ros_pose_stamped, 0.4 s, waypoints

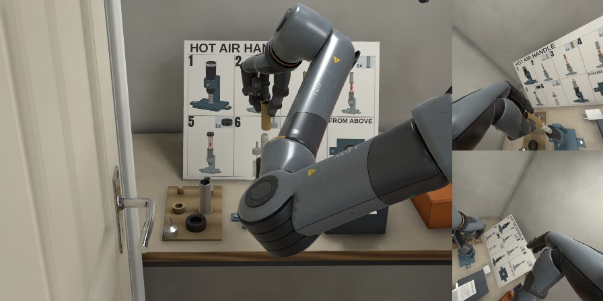R 504 -38 475, 0 0 -100, 100 0 0, 96, tips 17 -13 122, 29 106 123, 6 107 125, -18 107 121. L 601 162 258, 4 0 -100, -100 2 -4, 10, tips 17 -33 123, 25 -60 124, 6 -59 125, -14 -43 56. Camera -388 891 909, 72 -46 -52, -55 -84 -1
right_pose: {position: {x: 0.5043, y: -0.0381, z: 0.4754}, orientation: {x: -0.707, y: -0.707, z: 0.000, w: 0.000}}
right_gripper: {position: 0.0960}
right_thumb: {thumb_x: 0.0169, thumb_y: -0.0127, thumb_z: 0.1219}
right_index: {index_x: 0.0291, index_y: 0.1060, index_z: 0.1235}
right_middle: {middle_x: 0.0056, middle_y: 0.1070, middle_z: 0.1246}
right_ring: {ring_x: -0.0180, ring_y: 0.1068, ring_z: 0.1211}
left_pose: {position: {x: 0.6013, y: 0.1617, z: 0.2577}, orientation: {x: -0.700, y: 0.713, z: -0.015, w: 0.015}}
left_gripper: {position: 0.0098}
left_thumb: {thumb_x: 0.0171, thumb_y: -0.0333, thumb_z: 0.1233}
left_index: {index_x: 0.0247, index_y: -0.0599, index_z: 0.1241}
left_middle: {middle_x: 0.0056, middle_y: -0.0592, middle_z: 0.1249}
left_ring: {ring_x: -0.0136, ring_y: -0.0429, ring_z: 0.0564}

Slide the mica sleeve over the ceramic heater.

right_pose: {position: {x: 0.5042, y: -0.0381, z: 0.4755}, orientation: {x: -0.707, y: -0.707, z: 0.000, w: 0.000}}
left_pose: {position: {x: 0.6027, y: 0.1614, z: 0.2500}, orientation: {x: -0.700, y: 0.714, z: 0.002, w: 0.013}}
left_gripper: {position: 0.0000}
left_thumb: {thumb_x: 0.0174, thumb_y: -0.0431, thumb_z: 0.1204}
left_index: {index_x: 0.0246, index_y: -0.0567, index_z: 0.1233}
left_middle: {middle_x: 0.0056, middle_y: -0.0539, middle_z: 0.1226}
left_ring: {ring_x: -0.0134, ring_y: -0.0430, ring_z: 0.0564}
